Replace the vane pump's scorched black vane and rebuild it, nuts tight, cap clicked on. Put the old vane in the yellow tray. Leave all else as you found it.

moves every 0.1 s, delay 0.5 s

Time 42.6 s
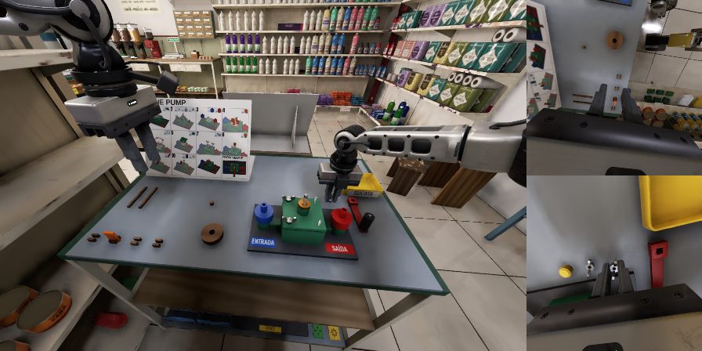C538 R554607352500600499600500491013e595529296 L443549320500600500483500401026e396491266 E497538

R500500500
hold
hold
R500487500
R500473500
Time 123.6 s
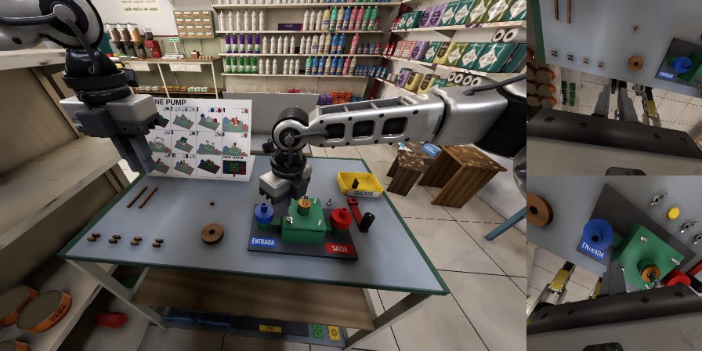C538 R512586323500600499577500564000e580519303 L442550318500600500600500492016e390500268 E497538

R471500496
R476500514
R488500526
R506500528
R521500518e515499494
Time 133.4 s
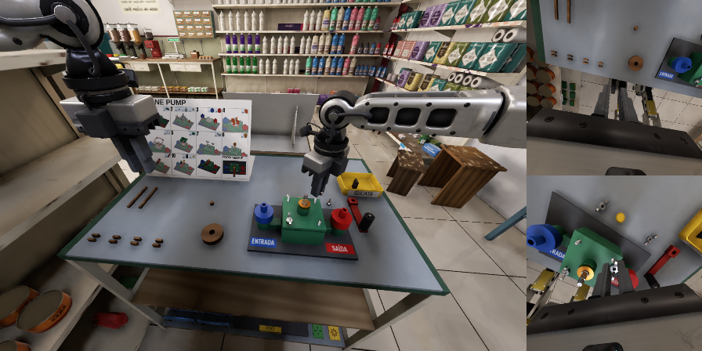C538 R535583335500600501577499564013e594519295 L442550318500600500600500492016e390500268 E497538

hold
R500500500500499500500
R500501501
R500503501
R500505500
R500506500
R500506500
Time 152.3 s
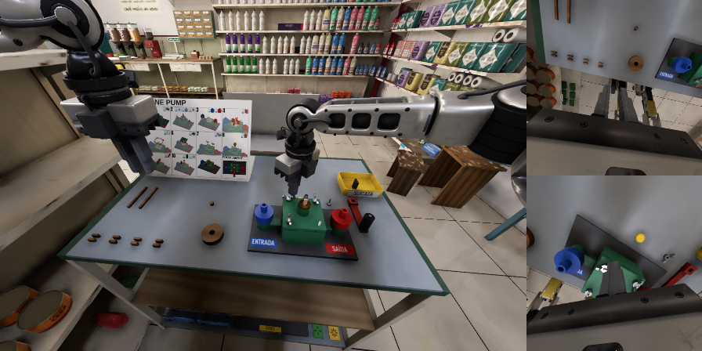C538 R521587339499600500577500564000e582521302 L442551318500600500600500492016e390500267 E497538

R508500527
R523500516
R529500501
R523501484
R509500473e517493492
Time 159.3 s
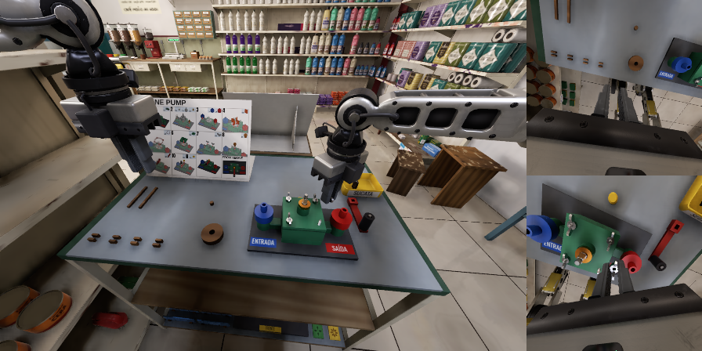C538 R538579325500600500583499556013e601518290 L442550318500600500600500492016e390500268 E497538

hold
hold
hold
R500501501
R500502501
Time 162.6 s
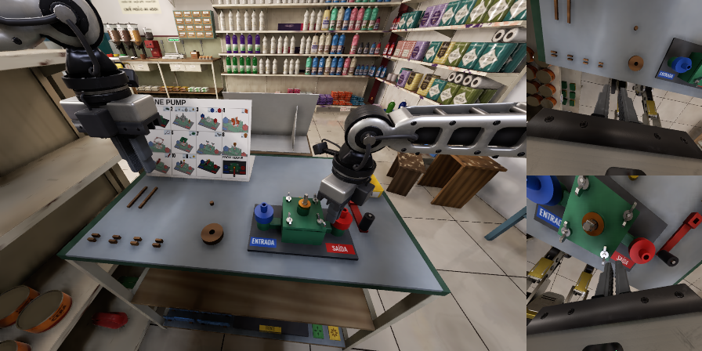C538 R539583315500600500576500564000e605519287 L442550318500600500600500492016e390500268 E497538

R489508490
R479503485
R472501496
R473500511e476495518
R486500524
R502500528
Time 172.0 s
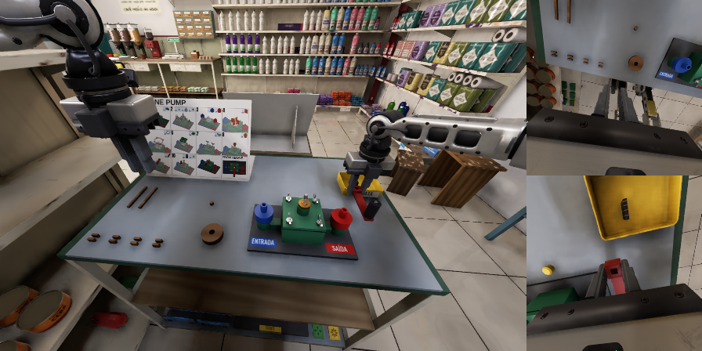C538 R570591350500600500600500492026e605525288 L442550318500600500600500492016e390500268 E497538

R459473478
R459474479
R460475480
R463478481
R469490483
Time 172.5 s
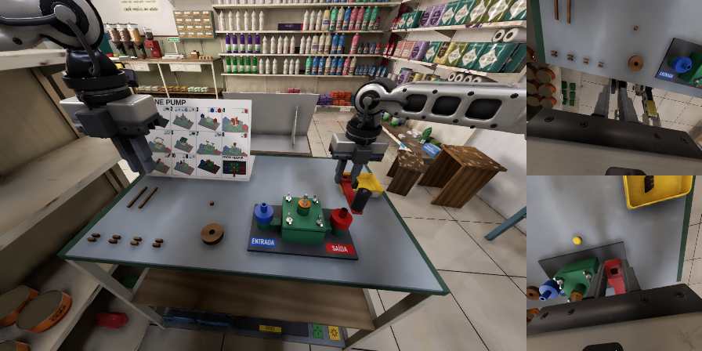C538 R552576341500600500600500492026e602517289 L442550318500600500600500492016e390500268 E497538

R475505486
R483520492
R491528496
R497525498e499507503
R499516499
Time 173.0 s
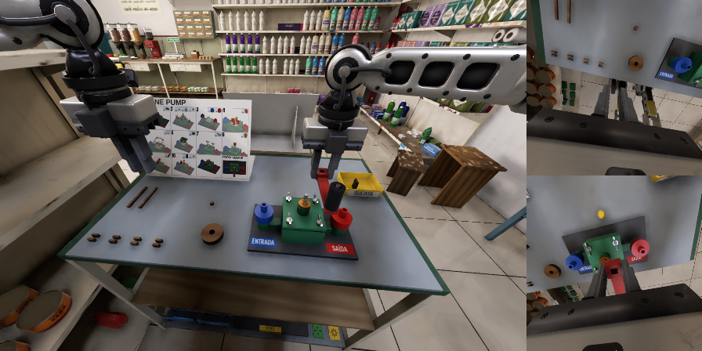C538 R531564330500600500600500492026e594510293 L442550318500600500600500492016e390500268 E497538

R500506500
R500501500
hold
hold
R500500500
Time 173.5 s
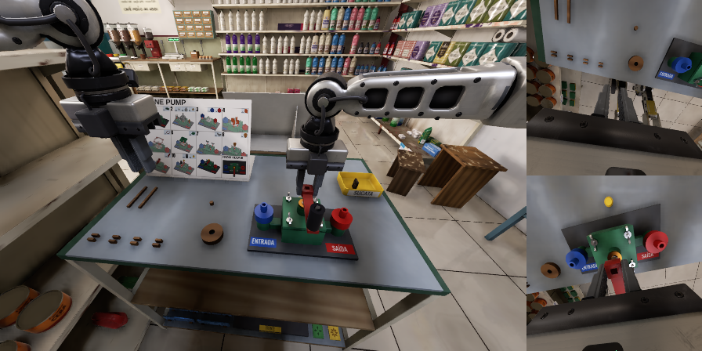C538 R525574327500600500600500492026e590512296 L442550318500600500600500492016e390500267 E497538

R500500499
R500502499
R500504500
R500505500
R500505500
R500505499
R500505499
R500506500
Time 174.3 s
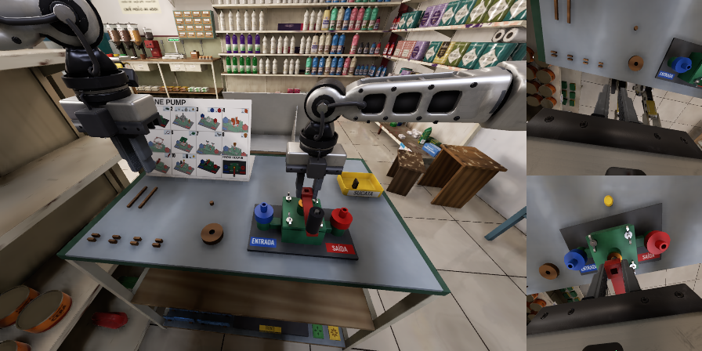C538 R525576327500600500600500492026e590513296 L442550318500600500600500492016e390500268 E497538

R500506500
R500505500
R500505500
hold
hold
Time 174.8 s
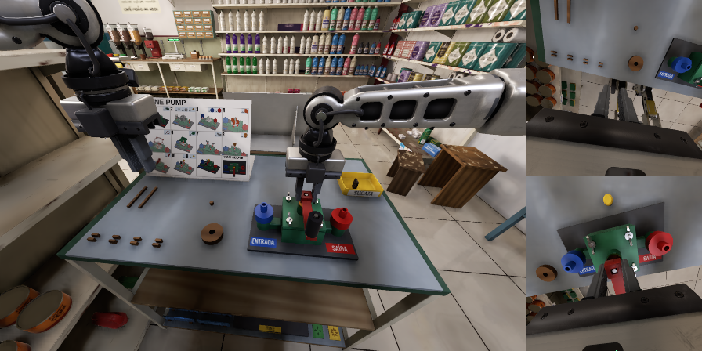C538 R525579327500600500600500492026e590514297 L442550318500600500600500492016e390500268 E497538

R500501500500500500516
hold
hold
hold
R500498500
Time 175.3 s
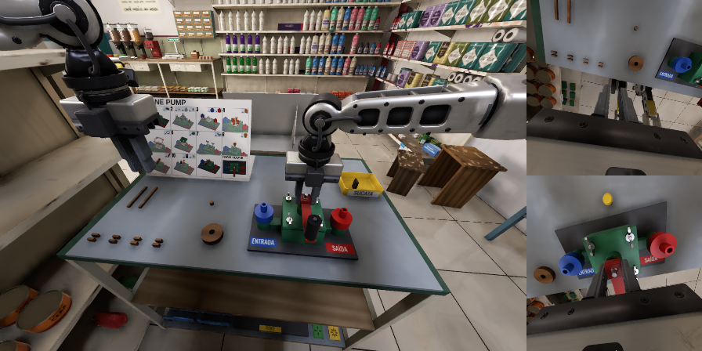C538 R525581327500600500600500492026e590515297 L442550318500600500600500492016e390500268 E497538

R500489500
R500477500
R501469504
R502469510
R504484523
R506503535500501500494
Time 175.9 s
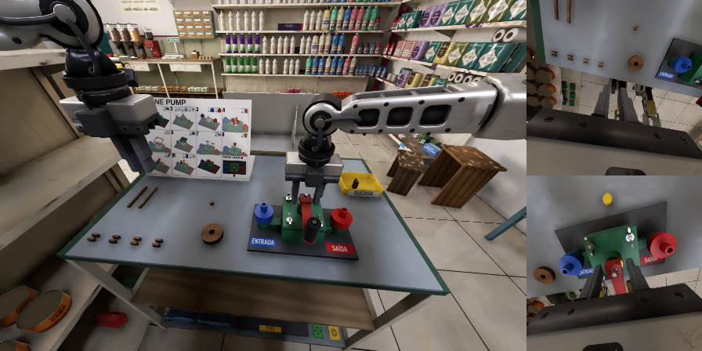C538 R525580327500600500600500492042e590515297 L442550318500600500600500492016e390500267 E497538

R508522541
R508533541
R507542536e485520512
R506546531
R504545522
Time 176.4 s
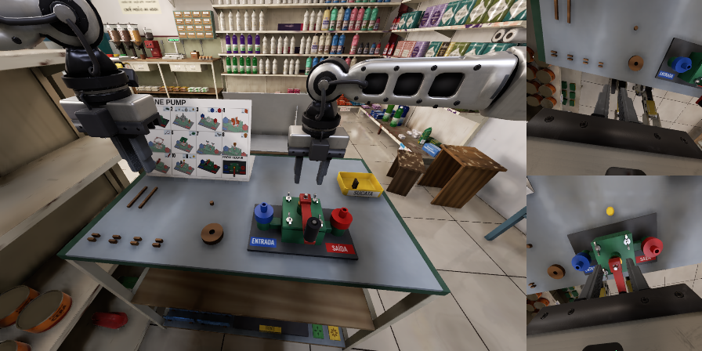C538 R526569334500600500600500492042e589511296 L442550318500600500600500492016e390500268 E497538

R502542512
R500532505
R500520501
R500509500
hold
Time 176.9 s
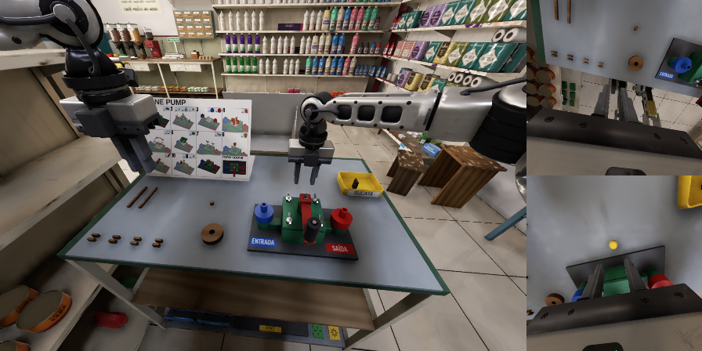C538 R530589353500600500600500491036e581521302 L442550318500600500600500492016e390500268 E497538

hold
hold
R500506500
R500513500
R500519500
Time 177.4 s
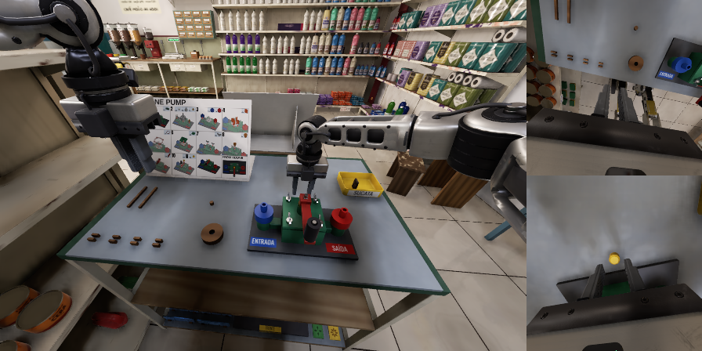C538 R530601355500600500600500491036e579528304 L442550318500600500600500492016e390500268 E497538

R500519500
R500515500
R500508500
R500504500
R500503500
hold
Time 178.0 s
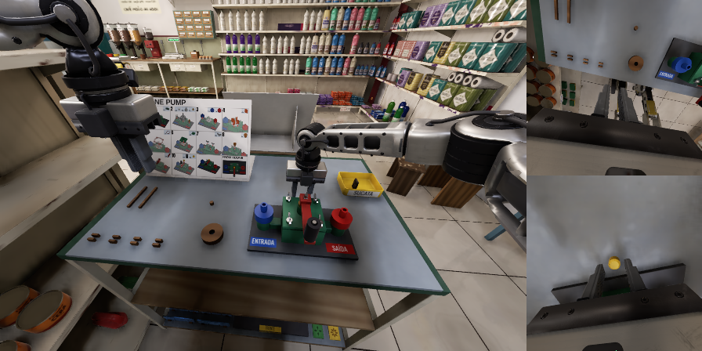C538 R530606355500600500600500491036e578531304 L442550318500600500600500492016e390500268 E497538

hold
R500499500500500500464
hold
hold
hold
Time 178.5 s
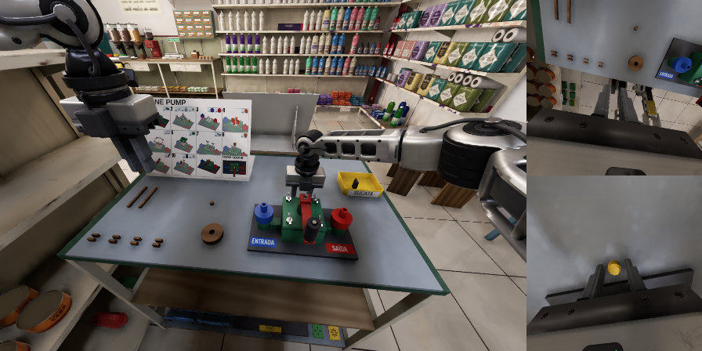C538 R530610355500600500600500491036e578533305 L442550318500600500600500492016e390500268 E497538

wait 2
R500489500
R500475499
R499460497
R498451492
R497450482
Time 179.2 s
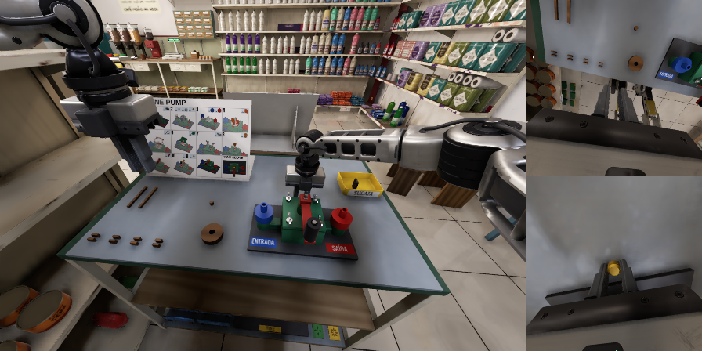C538 R530610355500600500600500491021e578533305 L442550318500600500600500492016e390500268 E497538

R495454471e514472490
R493460464e515474488
R492464460e514478488
R492470461e512482489
R494475466e508485491
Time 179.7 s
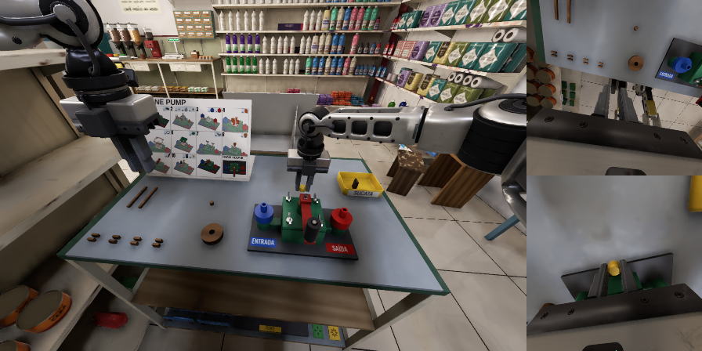C538 R530592352500600501600500491021e580526303 L442550318500600500600500492016e390500268 E497538

R495486474e505491494
R497498483e503497497
R498507492
R499511498
R500508500
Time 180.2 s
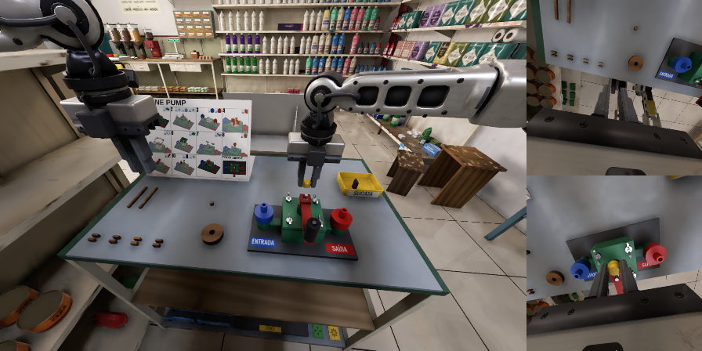C538 R526573333500600501600500491021e588513297 L442551318500600500600500492016e390500268 E497538

hold
hold
R500500500
R500501500
R500502500
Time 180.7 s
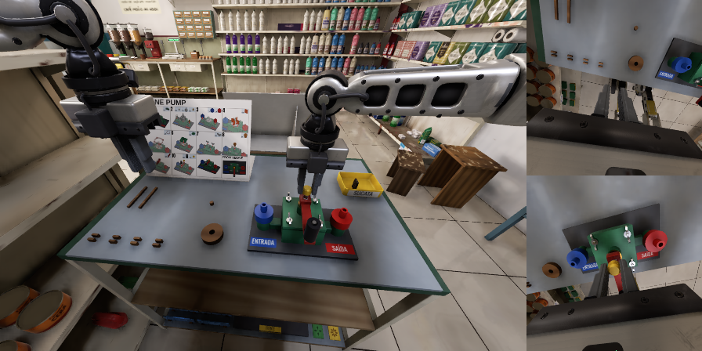C538 R525573327500600500600500491021e590512296 L442550318500600500600500492016e390500267 E497538

R500504500
R500505500
R500506500
R500506500
R500506500
R500506500
R500506500
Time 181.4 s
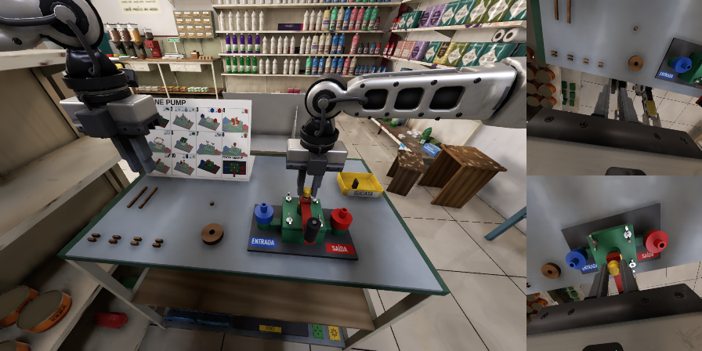C538 R525574327500600500600500491021e590512296 L442550318500600500600500492016e390500268 E497538

R500508500
R500510500
R500500501
hold
hold
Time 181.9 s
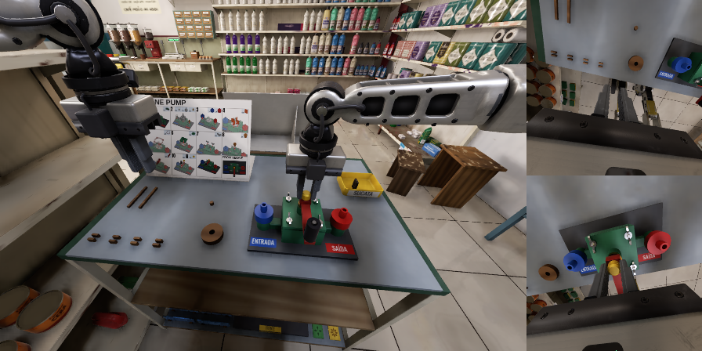C538 R525577327500600501600500491021e590513297 L442550318500600500600500492016e390500268 E497538

hold
hold
hold
R499499500
hold
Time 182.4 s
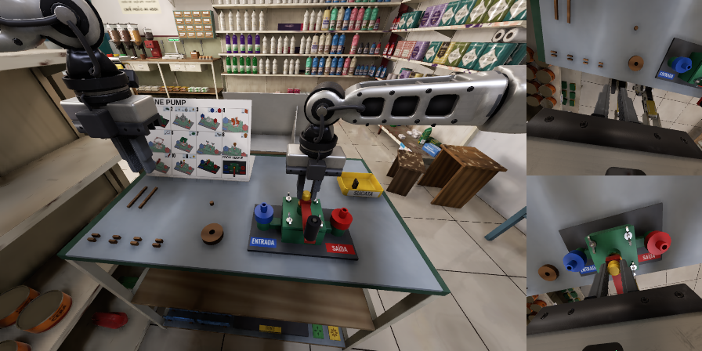C538 R525577327500600500600500491021e590514296 L442551318500600500600500492016e390500268 E497538

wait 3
R500498500500500501515
hold
R500500500
hold
R500495500
R500483500
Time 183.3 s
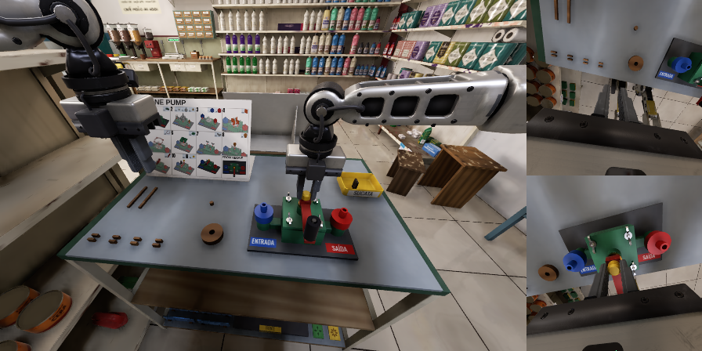C538 R525577327500600500600500491036e590513296 L442550318500600500600500492016e390500268 E497538

R504473499
R510469496
R521471491
R536476485
R546482482500500499514
R550485480
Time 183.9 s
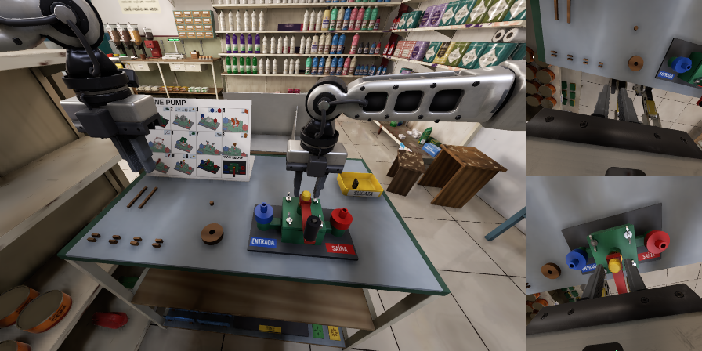C538 R525573327499600500600501491036e590512296 L442550318500600500600500492016e390500268 E497538

R550487480
R549488480e533509462
R544491482e527509465
R536494486
R525500491
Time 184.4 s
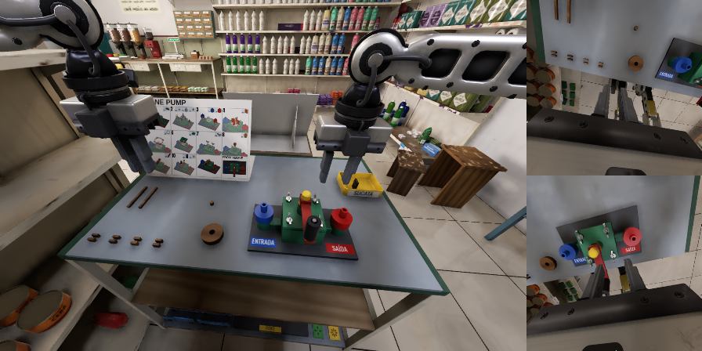C538 R539560321500600501600501491038e602509286 L442550318500600500600500492016e390500268 E497538

R512505495
R504506498
R501504500499500500500
hold
hold
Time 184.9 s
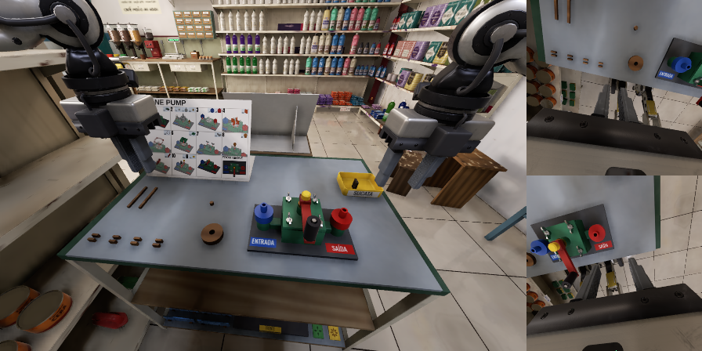C538 R564554311500600501600501491050e619516266 L442550318500600500600500492016e390500268 E497538

hold
hold
hold
hold
hold
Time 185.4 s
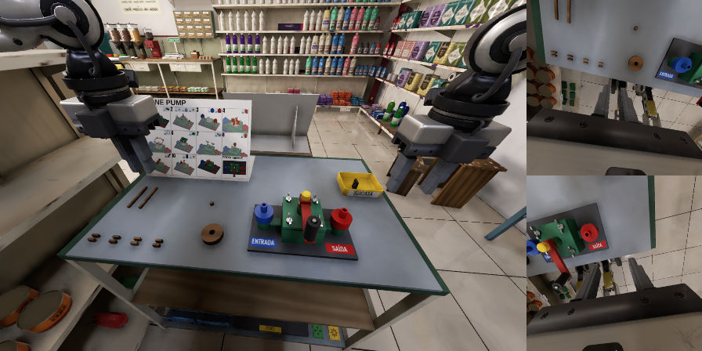C538 R566556311500600500600500491050e620517265 L442551318500600500600500492016e390500268 E497538

hold
hold
hold
hold
hold
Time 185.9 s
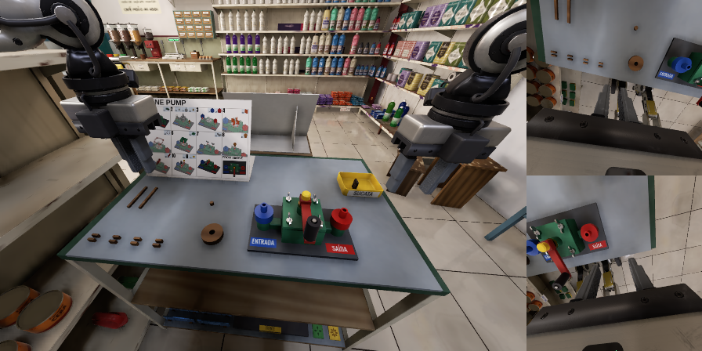C538 R566556311500600500600500491050e620517265 L442551318500600500600500492016e390500268 E497538

hold
hold
hold
hold
hold
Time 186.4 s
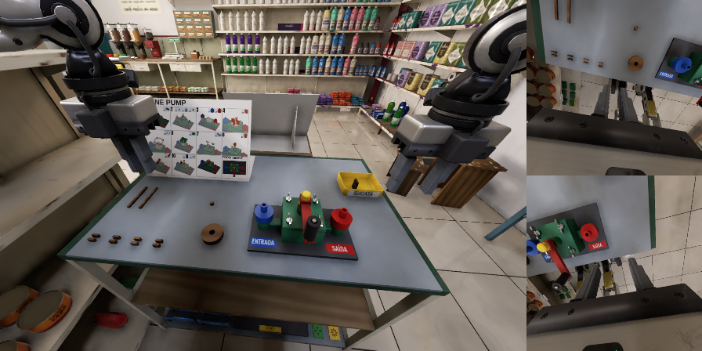C538 R566556311500600500600500491050e620517265 L442551318500600500600500492016e390500268 E497538

done
